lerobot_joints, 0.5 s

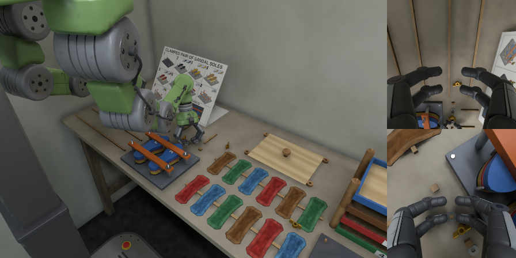R joints -29 20 20 48 121 132 8, 475 -34 13, -17 -30 -94, -87 49 0, 12, tips 18 -15 129, 18 14 128, -18 15 130, -18 -16 130. L joints 19 -17 70 53 130 134 -68, 470 332 124, 0 0 -100, 100 0 0, 31, tips 19 23 131, 18 -23 130, -18 -23 130, -18 23 131. Torso joints 775. Base. Camera -137 -621 709, 59 55 -59, 67 -74 -1
{"right_j1.pos": -28.7, "right_j2.pos": 19.7, "right_j3.pos": 20.2, "right_j4.pos": 48.1, "right_j5.pos": 120.5, "right_j6.pos": 132.4, "right_j7.pos": 8.5, "right_grip.pos": 10, "right_thumb_x.pos": 18.1, "right_thumb_y.pos": -14.8, "right_thumb_z.pos": 129.3, "right_index_x.pos": 18.4, "right_index_y.pos": 13.6, "right_index_z.pos": 128.5, "right_middle_x.pos": -18.4, "right_middle_y.pos": 15.1, "right_middle_z.pos": 129.8, "right_ring_x.pos": -18.4, "right_ring_y.pos": -15.8, "right_ring_z.pos": 130.0, "left_j1.pos": 18.9, "left_j2.pos": -17.1, "left_j3.pos": 70.2, "left_j4.pos": 52.6, "left_j5.pos": 130.2, "left_j6.pos": 134.0, "left_j7.pos": -68.5, "left_grip.pos": 25, "left_thumb_x.pos": 18.5, "left_thumb_y.pos": 23.5, "left_thumb_z.pos": 130.8, "left_index_x.pos": 18.4, "left_index_y.pos": -23.5, "left_index_z.pos": 130.2, "left_middle_x.pos": -18.4, "left_middle_y.pos": -23.4, "left_middle_z.pos": 130.4, "left_ring_x.pos": -18.4, "left_ring_y.pos": 23.1, "left_ring_z.pos": 130.6, "t1.pos": 775.3, "forward.pos": 0.0, "left.pos": 0.0, "turn_left.pos": 0.0}

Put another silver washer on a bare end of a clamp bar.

{"right_j1.pos": -29.6, "right_j2.pos": 16.1, "right_j3.pos": 26.8, "right_j4.pos": 49.2, "right_j5.pos": 114.9, "right_j6.pos": 139.8, "right_j7.pos": 1.9, "right_grip.pos": 5, "right_thumb_x.pos": 18.1, "right_thumb_y.pos": -12.6, "right_thumb_z.pos": 128.5, "right_index_x.pos": 18.4, "right_index_y.pos": 9.6, "right_index_z.pos": 127.5, "right_middle_x.pos": -18.4, "right_middle_y.pos": 8.1, "right_middle_z.pos": 126.8, "right_ring_x.pos": -18.4, "right_ring_y.pos": -8.8, "right_ring_z.pos": 126.9, "left_j1.pos": 19.0, "left_j2.pos": -17.2, "left_j3.pos": 70.3, "left_j4.pos": 52.7, "left_j5.pos": 130.2, "left_j6.pos": 134.1, "left_j7.pos": -68.5, "left_grip.pos": 25, "left_thumb_x.pos": 18.5, "left_thumb_y.pos": 23.4, "left_thumb_z.pos": 130.6, "left_index_x.pos": 18.4, "left_index_y.pos": -23.8, "left_index_z.pos": 130.7, "left_middle_x.pos": -18.4, "left_middle_y.pos": -23.7, "left_middle_z.pos": 130.6, "left_ring_x.pos": -18.4, "left_ring_y.pos": 22.8, "left_ring_z.pos": 130.5, "t1.pos": 775.3, "forward.pos": -0.1, "left.pos": 0.0, "turn_left.pos": 0.0}
